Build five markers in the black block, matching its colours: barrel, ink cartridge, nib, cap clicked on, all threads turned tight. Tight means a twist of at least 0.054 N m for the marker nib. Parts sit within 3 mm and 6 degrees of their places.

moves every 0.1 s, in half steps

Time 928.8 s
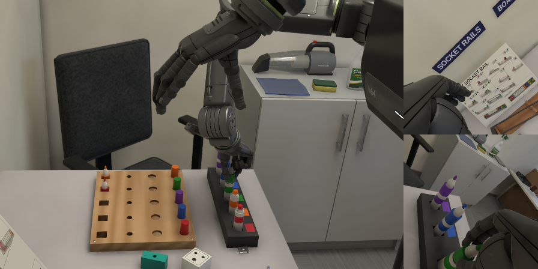C525 R526652517500600500563500578015t513526604i520553605m506552604r492534554l482533549e524556547 L501555395500600500599500513081t513510603i518411604m503410605r489410602l476412586e593508367

Rt500508498i499495499l501500498
R502500502500502500500r500500498
R502500502500522500500m499496499r500500498l500500498
R502500502500548500500r499500498l500500498
R502500502500582500500e513514540
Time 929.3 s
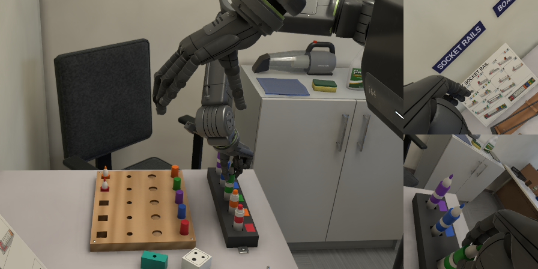C525 R526652517500600500571500571014t512526604i519553605m505552605r492534551l483533546e525557549 L501556395500600500599500513081t513510603i518411604m503410605r489410602l476412586e593508367

R500500502500608500500t501510497i500494498m500495498r500500498l500500498
R500500502498624500500r500501498l500501498e529514572
R502500502498632500500
R502500502498634500500m500495498r500501499e551524597
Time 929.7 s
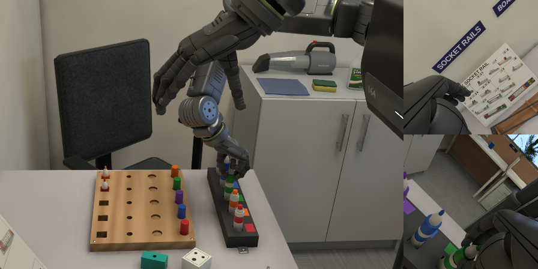C525 R526652517500600500598500521014t512526604i520552605m505552605r492534549l482533544e529559560 L501556395500600500599500513081t513510603i518411604m503410605r489410602l476412586e593508367

R502500502500634500500r500501499l500501499e567534606
R500500502500634500500
R501500504500634500500
R502500502498634500500
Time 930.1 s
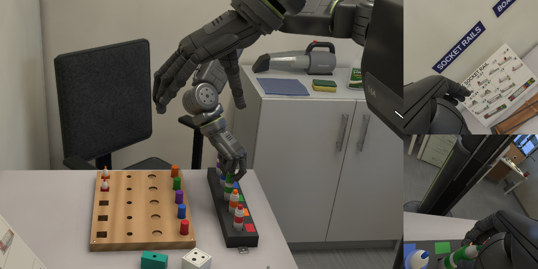C525 R526652518500600501578500437014t512526604i520552605m505552605r492535548l482535543e540563577 L501555395500600500599500513081t513510603i518411604m503410605r489410602l476412586e593508367

R502500502498634500500t502511497r499501499
R502500500498628502500e579506568
R502500502500624502500e573506556
R504500499498614502500e565508546
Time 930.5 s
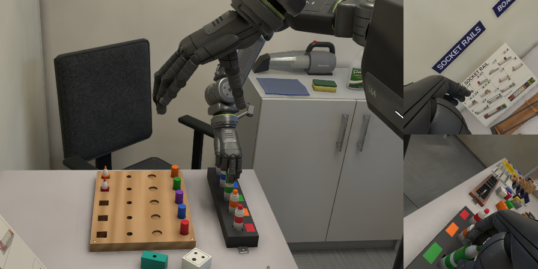C525 R526652518500600501521501402013t512526604i520552605m505552605r491536547l482535543e553564589 L501555395500600500599500513081t513510603i518411604m503410605r489410602l476412586e593508367

R506498497496602501500e559520534
R505498495496592501500e562540530
R505500495498596500500
R502500500500606502500e557562514
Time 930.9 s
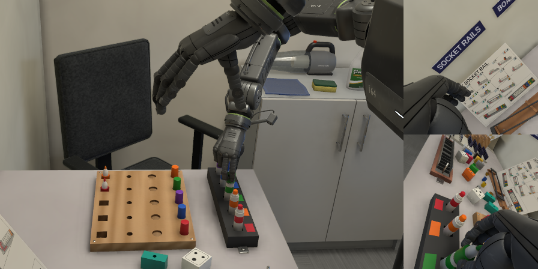C525 R526652518502600501455502411013t512526604i520552605m505552605r491536547l482535543e563569595 L501556395500600500599500513081t513510603i518411604m503410605r489410602l476412586e593508367

R500498500499620504500
R498498500499628506500
R498498498499624506500t501506498i499497499m500497499
R498498498499608506500t500501500i500499500m500499500
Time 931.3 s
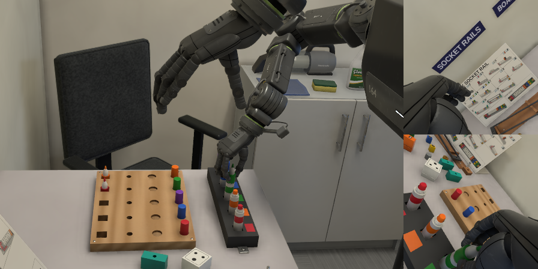C525 R526652518502600500408502461014t512526604i520552605m505552605r491536547l482535543e568580594 L501555395500600500599500513081t513510603i518411604m503410605r489410602l476412586e593508367

R500498498499568504500t500499500i500501500m500501500e481544473
R502498498500512502500t500498500i500502500m500502500
R502498498500454502500t500498500i500502500m500502500
R502498502502410502500t500497500i500503500m500503500
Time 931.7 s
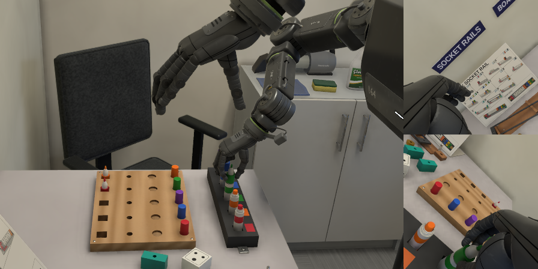C525 R526652517501600500402501479018t512523604i520554605m505554605r491536547l482535543e566583592 L500556395500600500599500513081t513510603i518411604m503410605r489410602l476412586e593508367

R504500501500384500500t500497500i500503500m500504500
R504498501500374500500i500504500m500504500r500499502l500499502
R502496500498376500500m500503500r500498505l500499504e472436505
R498494498496386501500t501499500m500502500r500500504
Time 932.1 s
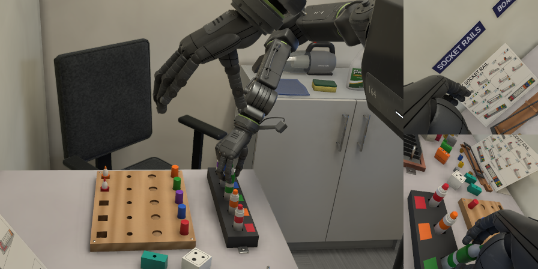C525 R527653518502600502438502421025t512521604i520558605m505558605r491535549l482534544e567573596 L501555395500600500599500513081t513510603i518411604m503410605r489410602l476412586e593508367

R494494501496396503500r500500503
R494496501498398502500i499501500l501499503
R496496501498390500500r500500502l501499503
R499496496498378500500t500499500
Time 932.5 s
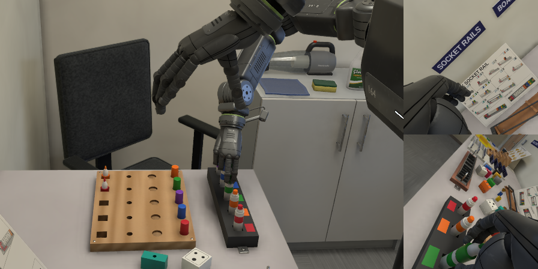C525 R526653518500600502495502400026t513520604i520559605m505559605r491535552l482533548e558568593 L501555395500600500599500513081t513510603i518411604m503410605r489410602l476412586e593508367

R501494496496370499500r500500502
R503496495496366499500l500500501
R503496495498364498500r500500501e420514427
R504498497500364498500r500500501e417504417
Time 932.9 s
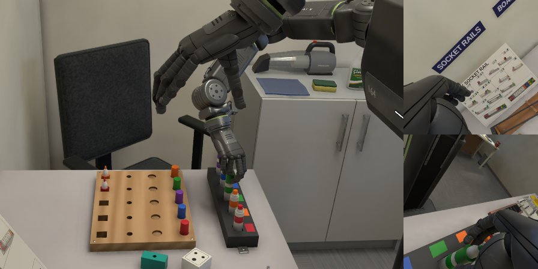C525 R526652518499600499566500425027t513519604i520559605m505559605r491535554l482533550e548571584 L501555395500600500599500513081t513510603i518411604m503410605r489410602l476412586e593508367

R502498498502364500500e411480406
R502498500502364500500r500499501e408460392
R500498500502364502500e416446389
R500496502504364501500e428446387
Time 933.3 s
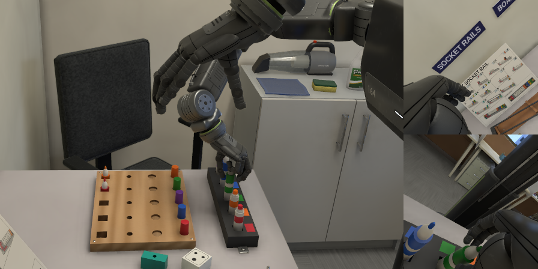C525 R526652517500600498600500495027t513519604i520559605m505559605r491534555l482533550e533566567 L501555395500600500599500513081t513510603i518411604m503410605r489410602l476412586e593508367

R500498502504364501500e440442387
R501498504504372501500t500503500i500497500m500496500e454450398
R501498504502390502500t500504500i500496500
R501498504502418500500m500496500
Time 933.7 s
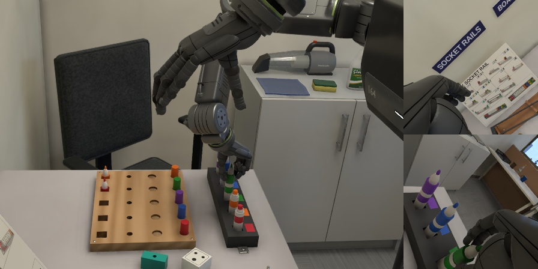C525 R526652517500600499577500564023t513521604i520557605m505556605r491534555l482533550e525558551 L501556395500600500599500513081t513510603i518411604m503410605r489410602l476412586e593508367

R500498502502452500500t500503500i500496500m500497500
Rt500503500
Rt500501500i501500500m500499500
Rt500506499i500498499m500497499r500500499l501500499
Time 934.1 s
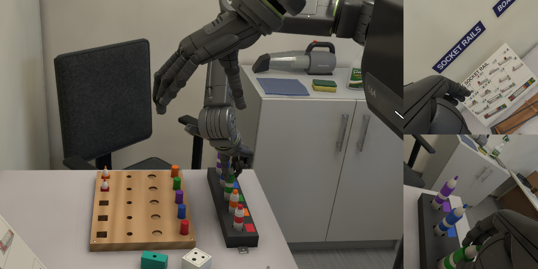C525 R526652518500600500561500579017t513524604i520554605m505554605r491534555l482533550e524557548 L501555395500600500599500513081t513510603i518411604m503410605r489410602l476412586e593508367

Rt501510497i499496499m500495498r500500497l501500498
Rt500507498i499497499m500496498
R502500502498518500500i500497500m500496499l501500498
R502500502498544500500r500500498l501500498e505506517
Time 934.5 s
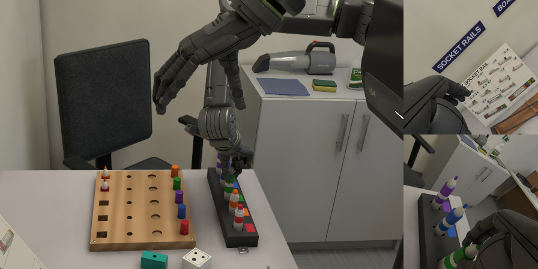C525 R526652517500600500562499579015t513526604i520554605m505553604r491534553l482533548e524557548 L501556395500600500599500513081t513510603i518411604m503410605r489410602l476412586e593508367

R502500502500578500500r500500498
R502500502500606500500t501507499i499496499m500496499r500500498l500500498
R502500502500622500500t501508498m500495498r500500498l500500498e525516565
R503500504500630500500t501509498i499496499r500500498
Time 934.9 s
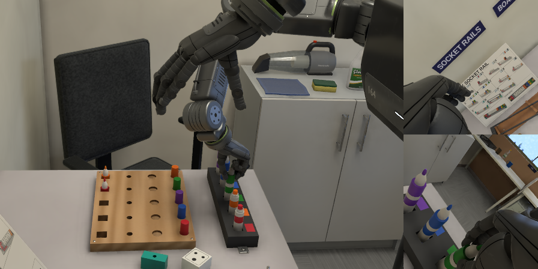C525 R526652517500600500594500534014t512526604i520553605m505553605r492533551l482533546e527559556 L501556395500600500599500513081t513510603i518411604m503410605r489410602l476412586e593508367

R502500502500632500500t502510497r500501498l500501498
R502500502498632500500t502511497i499495498m500494498r500501498e562532603
R502500502498632500500
R500500502498632500500r500501499l500501499
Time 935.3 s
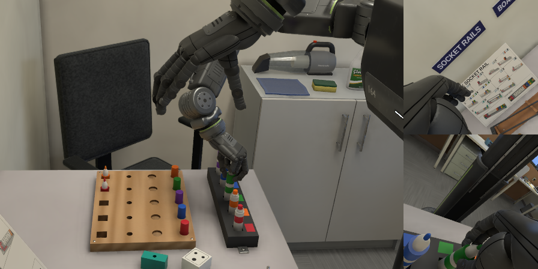C525 R526652517500600500594500467014t513526604i520553605m506552605r492534548l482534544e536563572 L501556395500600500599500513081t513510603i518411604m503410605r489410602l476412586e593508367

R500500502500634500500
R502500502500634500500
R502500502500632500500e579500572
R504500501500628502500r500501499l500501500e578506562
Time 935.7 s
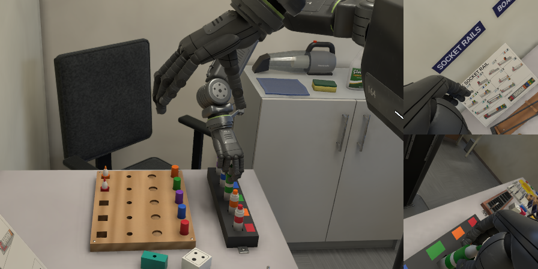C525 R526652518500600501543501410014t513526604i520552605m506552605r492535548l482534543e549563586 L501555395500600500599500513081t513510603i518411604m503410605r489410602l476412586e593508367

R504500501498618502500e567506549
R506500497496604503500e561520538
R505500495496594501500e562538532
R505500495496596501500e567558525
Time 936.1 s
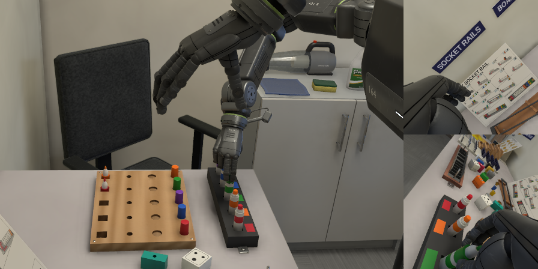C525 R526652518501600501471501404014t513526604i520552604m506552605r492536547l482535543e560566594 L501555395500600500599500513081t513510603i518411604m503410605r489410602l476412586e593508367

R502500500498604502500
R500500500501614504500
R498498500501624504500
R498498498499622506500t501506499i500498500m500497499
